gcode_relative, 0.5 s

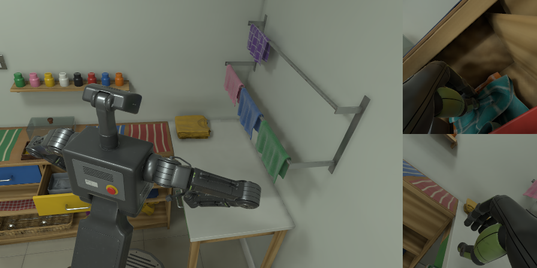R 317 -179 271, 53 33 -78, 66 42 62, 30, tips 15 25 124, 21 69 125, 4 69 125, -12 69 122, -28 71 109. L 384 354 45, 31 15 -94, -85 -39 -35, 0, tips 16 -41 126, 21 -53 127, 4 -49 125, -12 -47 122, -28 -49 109. Base. Camera -696 -493 1383, 78 17 -60, 29 -95 10

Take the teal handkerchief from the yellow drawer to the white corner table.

T1 G91 G1 X0.0 Y0.0 Z0.0 A0.0 B0.0 C0.0 S29.8
T2 G91 G1 X-8.1 Y-4.3 Z9.2 A0.0 B-0.4 C0.0 S0.0
